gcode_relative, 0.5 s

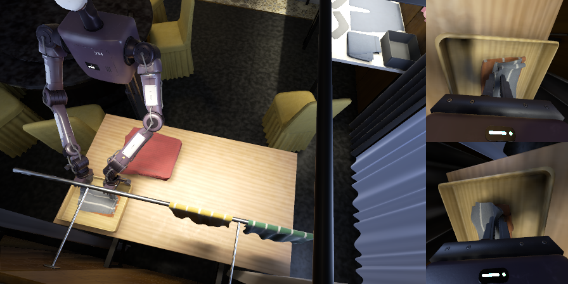R 604 -72 851, 44 -1 -90, -90 -1 -44, 8. L 605 83 851, 44 -10 -89, 90 1 44, 12. Base. Camera 850 658 2265, -45 -6 -89, -21 98 4

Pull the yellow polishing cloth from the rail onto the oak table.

T1 G91 G1 X-22.0 Y-0.3 Z7.3 A0.0 B0.0 C0.0 S24.2
T2 G91 G1 X-22.3 Y-0.5 Z7.7 A0.0 B0.0 C0.0 S24.3
